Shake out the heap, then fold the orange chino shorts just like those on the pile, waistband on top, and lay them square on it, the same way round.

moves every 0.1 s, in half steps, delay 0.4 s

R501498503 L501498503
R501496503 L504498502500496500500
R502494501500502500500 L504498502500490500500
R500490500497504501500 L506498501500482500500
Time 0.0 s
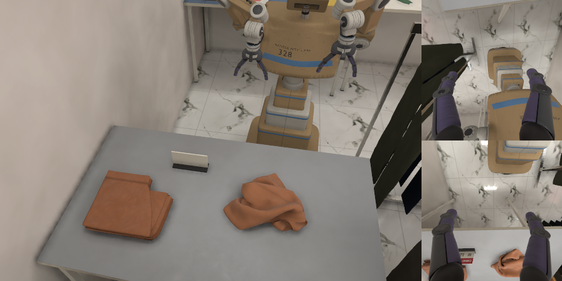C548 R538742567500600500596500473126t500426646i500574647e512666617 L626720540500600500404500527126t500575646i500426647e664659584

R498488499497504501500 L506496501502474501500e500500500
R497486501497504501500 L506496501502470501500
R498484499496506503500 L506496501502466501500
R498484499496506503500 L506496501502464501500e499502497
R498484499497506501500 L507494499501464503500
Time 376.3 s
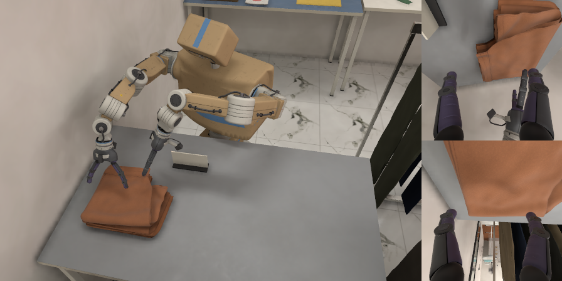C548 R391758431492590457598500481126t500425646i500574647e416703513 L433748450457590493482484403126t500577646i500424647e517684448

R521446542500500500500e484458535 L551474475486500497500t500499500
R520452540500500500500e488460536 L550478474488498498500
R518460534 L544482476489498499500
R517468529 L538488479492500498500
R510480519 L524492488495500497500
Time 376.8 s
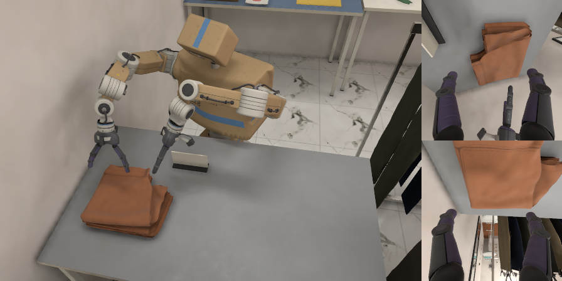C548 R395743439491589456598500481126t500425646i500574647e408690523 L445741444459589482482472406126t500575646i500426647e527678448

R503490511
hold
hold
hold
hold
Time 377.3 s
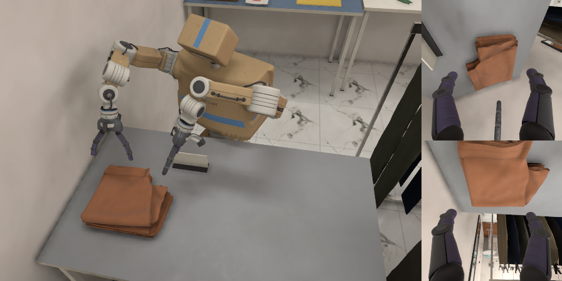C548 R398735445491589455598500481126t500425646i500574647e406682530 L455738438460588475482466408126t500574646i500426646e535675447

hold
hold
R500498504
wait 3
B496499500
B486495500
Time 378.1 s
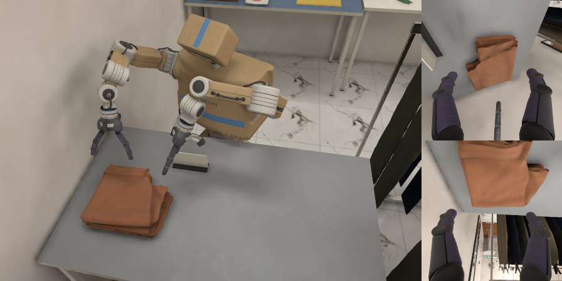C548 R398735446492589456598500481126t500425646i500574647e406682530 L454738438460588475482466408126t500574646i500426646e535675447

R503498506 B472490500
B459486500
B448482499
B441480499
B439479500
B442480500
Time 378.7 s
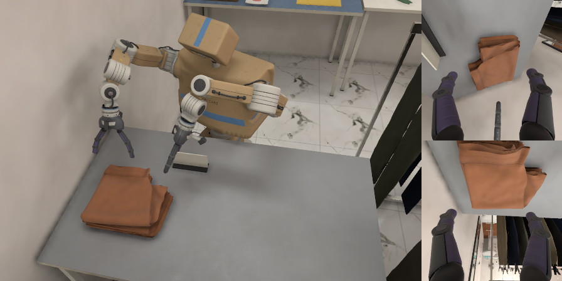C548 R400736450492589456598500481126t500425646i500574647e407682536 L456738443460588475482466408126t500574646i500426646e537674453

B448482500
B457485500
B468489500
B483494500
hold
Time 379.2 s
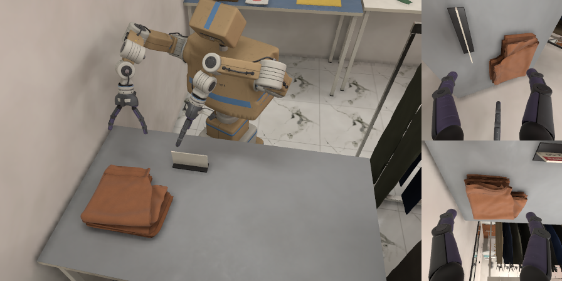C548 R409735481492589456598500481126t500425646i500574647e416682565 L465738473460588475482466408126t500574646i500426646e546674482

hold
hold
hold
hold
hold
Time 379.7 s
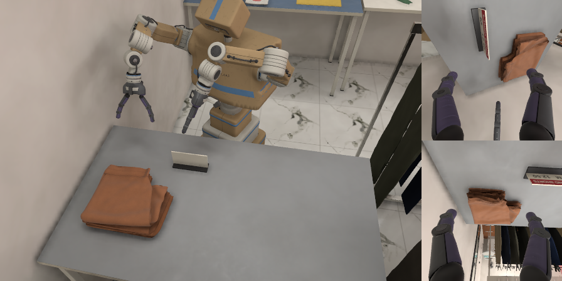C548 R413736495492589456598500481126t500425646i500574647e420683579 L469738487460588475482466408126t500574646i500426646e549675495

hold
hold
hold
hold
Ri500493500
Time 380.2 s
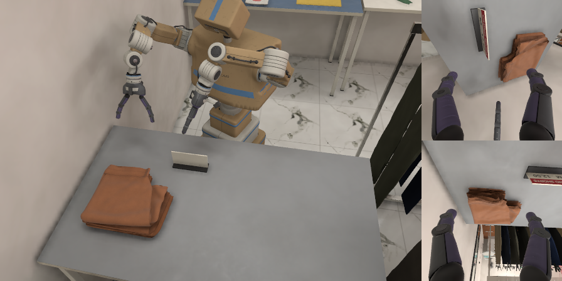C548 R413735494491589455598500481126t500425646i500574647e420682579 L469738487460588475482466408126t500574646i500426646e550674495

Ri500484503
Ri500464506
Ri500461503
Ri500461500
Ri500462494
Ri500466490
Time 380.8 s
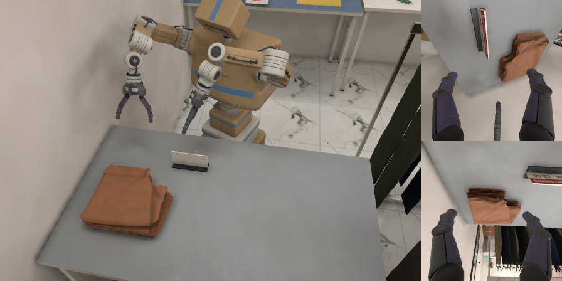C548 R413735494492589456598500481122t500425646i500564648e420682579 L469738487460588475482466408126t500574646i500426646e550675495

Ri500474489
hold
hold
hold
R498502490497500501500
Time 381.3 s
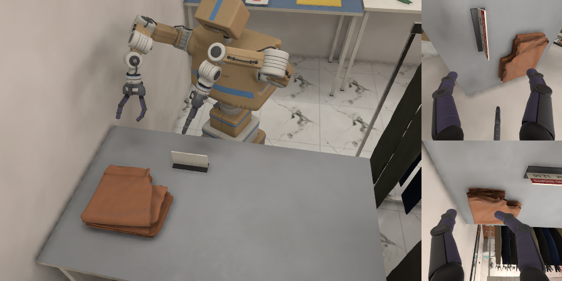C548 R413735494492589456598500481066t500425646i500508645e420682579 L469738487460588475482466408126t500574646i500426646e550675495

R494506477495500502500
R491510461493500501500
R488514453490500502500
R487520446490500502500
R486524445487500502500
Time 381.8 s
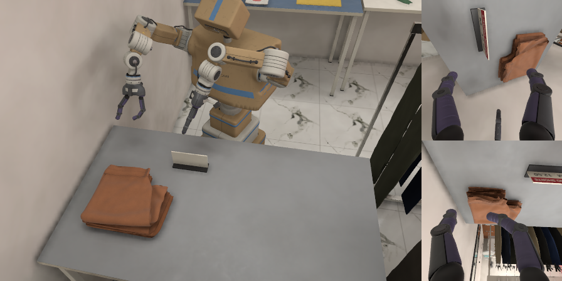C548 R412736492491589455598500481056t500425646i500498639e420683578 L469738487460588475482466408126t500574646i500426646e550675495

R487526446487500502500
R487530451487500502500
R490532454487500502500
R490534459485502503500
R492536464486502502500
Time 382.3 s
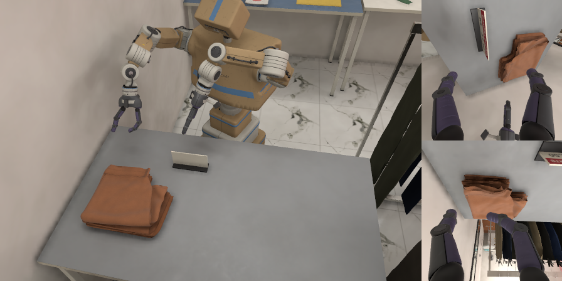C548 R409741479491585448598500481056t500425646i500498639e425689570 L469738487460588475482466408126t500574646i500426646e550674495

R492538469487500502500
R493538474487500502500
R494540477487500502500
R495542484487500502500
R498544487488500501500
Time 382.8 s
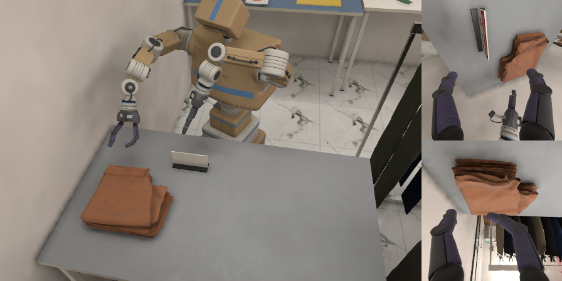C548 R406750467489579439598499481056t500425646i500498639e427699564 L469738487460588475482466408126t500574646i500426646e550674495

R498548490493500501500
R499550493
R501554494
R501554498
R501554503
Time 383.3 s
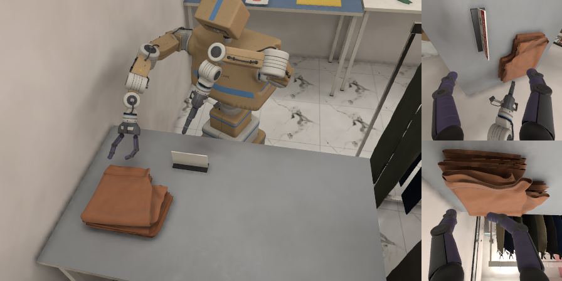C548 R404761461488572432598499481056t500425646i500498639e422708564 L469738487460588475482466408126t500574646i500426646e550674495

R500548504
R502536505
R502526505
R502514505
hold
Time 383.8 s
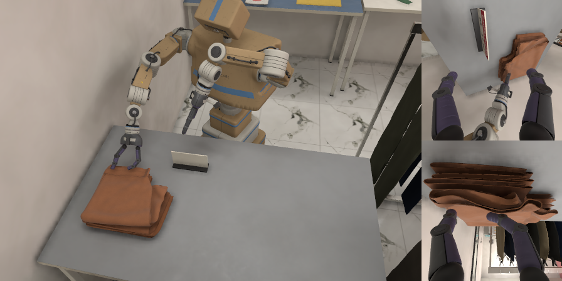C548 R404776459488572432598499481056t500425646i500498639e423717562 L469738487460588475482466408126t500574646i500426646e550674495

hold
hold
hold
R501500507
R503502508499500497500
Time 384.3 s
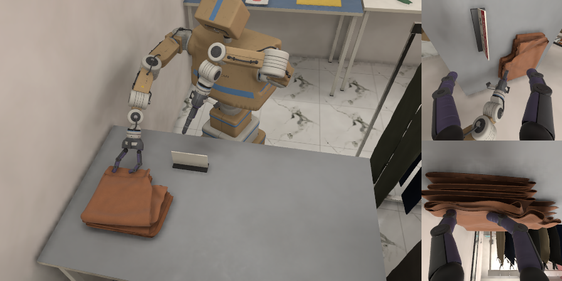C548 R404781458487572432598500481056t500425646i500498639e423721561 L469738487460588475482466408126t500574646i500426646e550674495

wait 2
Ri500512508
Ri500528508
Ri500531508
Ri500538507
Ri500538503
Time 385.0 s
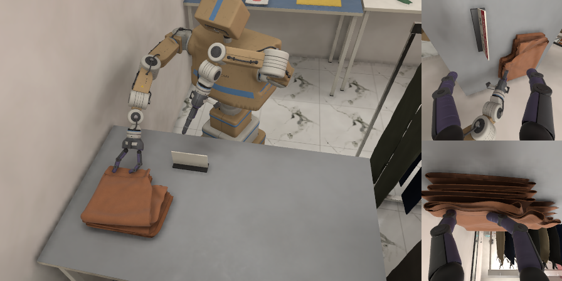C548 R404781459487572431598499481057t500425646i500498639e422721562 L469738487460588475482466408126t500574646i500426646e550675495

Ri500538501
Ri500536499
Ri500528498
Ri500523498
Ri500519497
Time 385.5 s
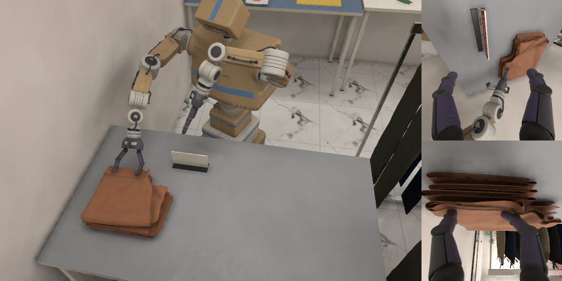C548 R403780459487572431598499481085t500426646i500528649e422721562 L469738487460588475482466408126t500574646i500426646e550675495

Ri500516497
Ri500512497
hold
hold
hold
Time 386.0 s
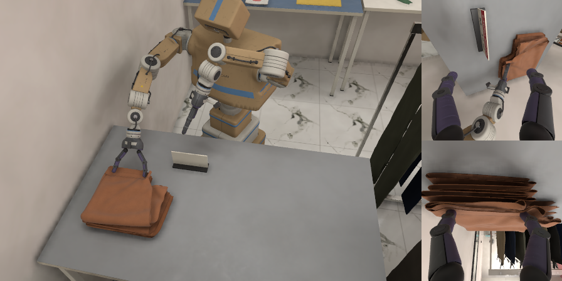C548 R404781459488572431598499481124t500424645i500565648e422721562 L469738487460588475482466408126t500574646i500426646e550675495

R503492506
R503482508
R503472508
R503464508
R503460511
